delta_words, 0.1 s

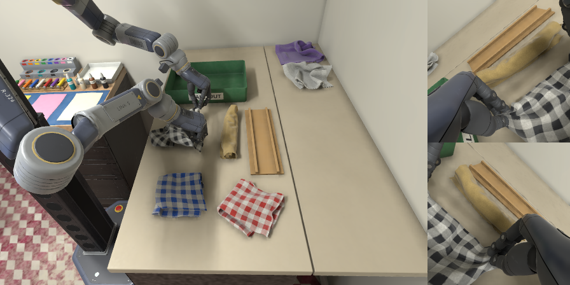R -100 584 627, -2 100 6, 99 1 17, 0, tips 14 40 125, 25 48 125, 5 51 126, -10 43 56, -22 42 51. L -92 584 808, -5 99 -13, -98 -2 22, 1, tips 13 -35 126, 23 -50 125, 5 -52 126, -10 -43 56, -22 -42 51. Base. Camera 641, -5 70 72, 100 7 0

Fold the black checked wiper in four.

R up 2 near 2 tipaway 0t503520492i497492497m500492496r500499500l501499500 L right 0 close 1t504475491i498508497m500511494r500500500l500500500
